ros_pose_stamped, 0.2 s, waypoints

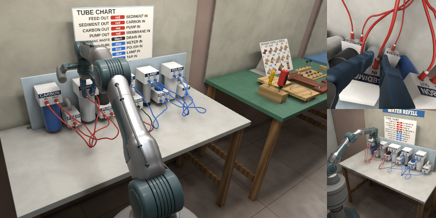R 775 105 219, 17 4 -98, -22 97 1, 20. Base. Camera -420 190 796, 80 -35 -49, -37 -93 6
pose: {position: {x: 0.7754, y: 0.1054, z: 0.2193}, orientation: {x: -0.112, y: 0.990, z: 0.013, w: 0.086}}
gripper: {position: 0.0200}
base: {forward: 0.0000, left: 0.0000, turn_left: 0.000}

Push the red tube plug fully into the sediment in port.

pose: {position: {x: 0.7811, y: 0.1066, z: 0.2128}, orientation: {x: -0.112, y: 0.990, z: 0.012, w: 0.086}}
base: {forward: 0.0001, left: 0.0001, turn_left: 0.000}
